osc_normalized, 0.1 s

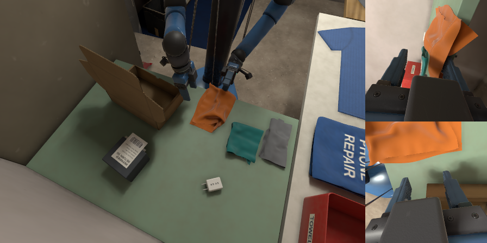R 522 72 98, -1 24 -97, 100 4 0, 60. L 388 187 28, 100 4 0, 0 -1 -100, 66. Base. Camera 944 262 702, -41 -23 -88, -44 90 -2

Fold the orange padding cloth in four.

[0.000, 0.000, 0.000, 0.000, 0.000, 0.000, -0.28, 0.000, 0.000, -0.006, 0.004, 0.003, 0.000, 0.45, 0.000, 0.000, 0.000]
